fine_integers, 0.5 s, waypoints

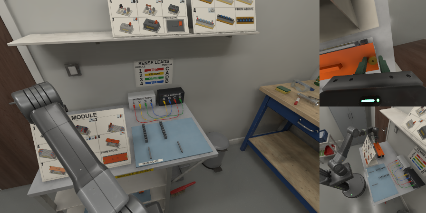R 730 262 121, 0 0 -100, 30 95 0, 34. Base. Camera -86 -31 711, 75 -30 -58, -37 -93 0
73024,26196,12051,4817,31019,-58,3410,0,0,0

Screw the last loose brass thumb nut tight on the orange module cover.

73016,26134,12039,879,31372,44,3410,2,-10,2
